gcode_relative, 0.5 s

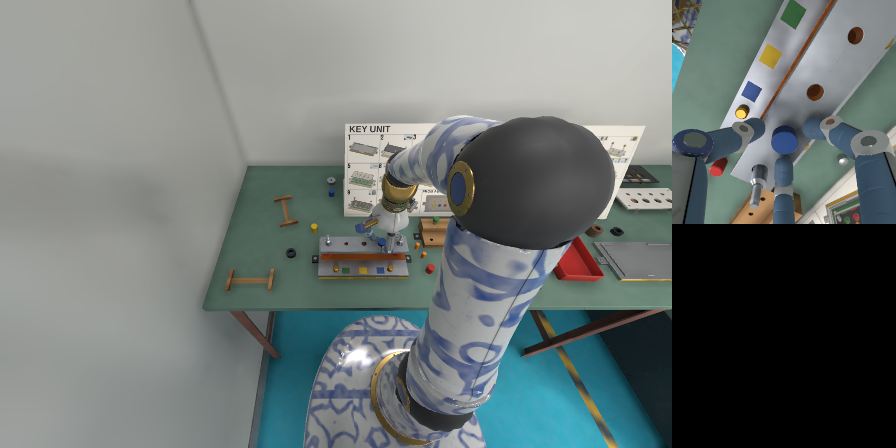R 410 21 105, -1 2 -100, 100 3 0, 38, tips 0 -27 147, 24 14 147, -23 13 146. Base. Camera 15 151 687, 61 0 -79, 0 -100 0

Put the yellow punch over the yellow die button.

G91 G1 X9.8 Y-20.5 Z50.9 A0.0 B0.0 C0.0 S39.7
M100 (middle) 1.2 -0.8 -0.3
